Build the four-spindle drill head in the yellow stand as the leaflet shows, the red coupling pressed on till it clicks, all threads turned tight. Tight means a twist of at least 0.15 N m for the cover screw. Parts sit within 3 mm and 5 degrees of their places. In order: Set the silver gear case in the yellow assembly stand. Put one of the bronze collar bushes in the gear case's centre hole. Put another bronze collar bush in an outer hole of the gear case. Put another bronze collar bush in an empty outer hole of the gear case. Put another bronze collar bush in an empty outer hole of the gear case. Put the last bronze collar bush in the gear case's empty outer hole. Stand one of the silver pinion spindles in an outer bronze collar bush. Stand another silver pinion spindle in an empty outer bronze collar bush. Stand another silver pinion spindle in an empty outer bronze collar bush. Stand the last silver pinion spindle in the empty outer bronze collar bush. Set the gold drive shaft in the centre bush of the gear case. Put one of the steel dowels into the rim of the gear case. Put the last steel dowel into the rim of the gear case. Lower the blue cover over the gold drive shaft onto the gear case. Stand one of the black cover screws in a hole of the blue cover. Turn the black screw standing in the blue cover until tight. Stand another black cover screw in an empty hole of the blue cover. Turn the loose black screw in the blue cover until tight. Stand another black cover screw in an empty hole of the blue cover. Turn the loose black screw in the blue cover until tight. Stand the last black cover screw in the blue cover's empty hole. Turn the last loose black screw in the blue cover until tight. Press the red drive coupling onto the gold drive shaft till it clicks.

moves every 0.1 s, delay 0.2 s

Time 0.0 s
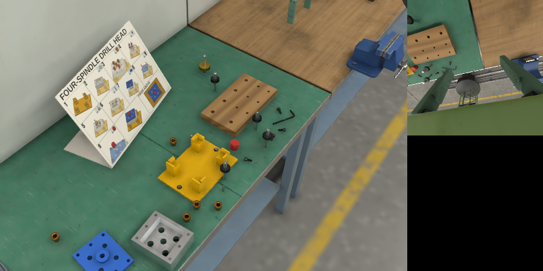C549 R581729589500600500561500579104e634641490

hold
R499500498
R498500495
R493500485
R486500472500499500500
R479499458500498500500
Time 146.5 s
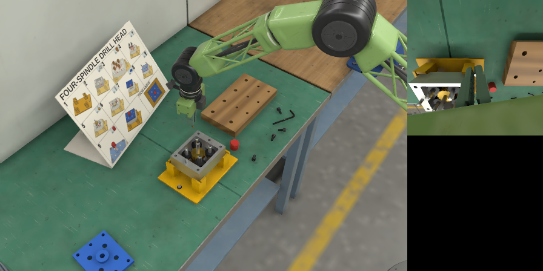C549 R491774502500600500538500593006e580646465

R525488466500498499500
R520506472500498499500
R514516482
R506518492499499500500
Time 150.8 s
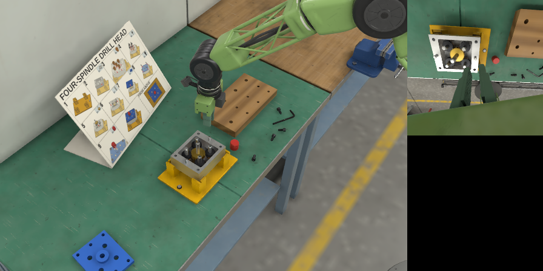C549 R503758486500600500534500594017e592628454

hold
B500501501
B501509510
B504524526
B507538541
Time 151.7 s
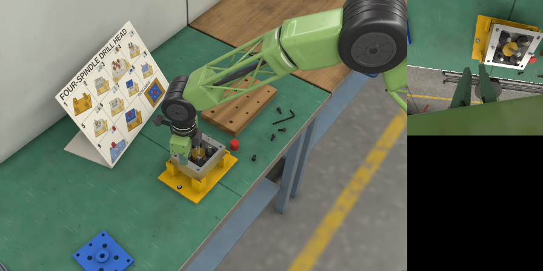C549 R481758438500600500520500598017e574628419

hold
hold
hold
hold
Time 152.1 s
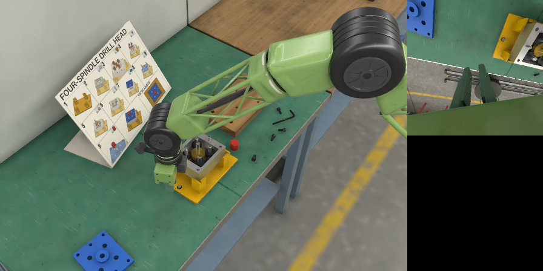C549 R478758428500600500517500598017e571628412

hold
R498500499500499500500
R493500496500496500500
R483500489500490500500
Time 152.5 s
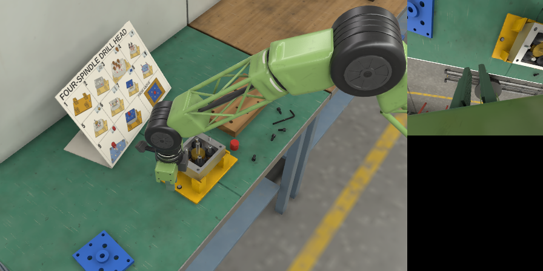C549 R477758428500600500517500599017e570628412

R473501482500485500531
R462501476500479500500
R454500471500474500500
R450504468500472500500
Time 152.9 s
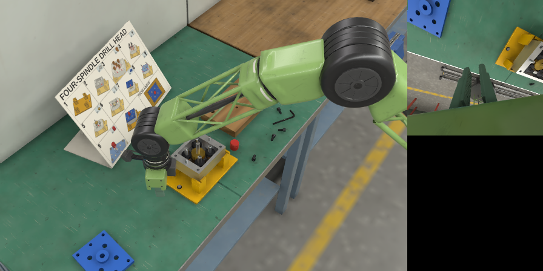C549 R466758420500600500494500600027e564635407

R450509468500472500500
R451519468500472501500
R452531469500473501500
R459541474500477501500
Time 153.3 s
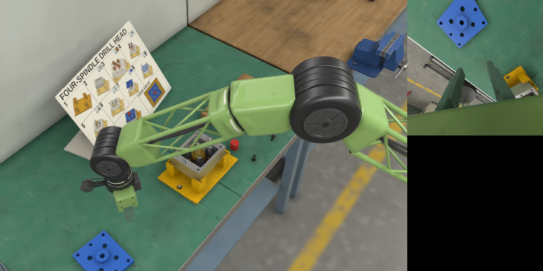C549 R444762406501600500453500588048e550653399

R468546480500482501500
R481540488500488501500
R490534495499494500500
R497521499
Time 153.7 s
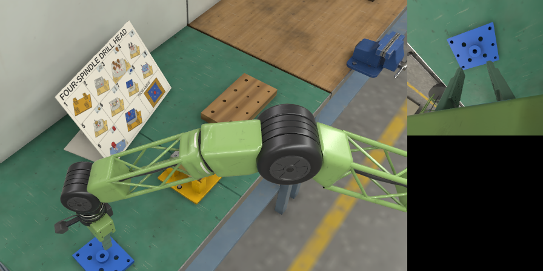C549 R430780396500600501430500571048e538675394

R499510500500500501500
hold
R500501500
hold
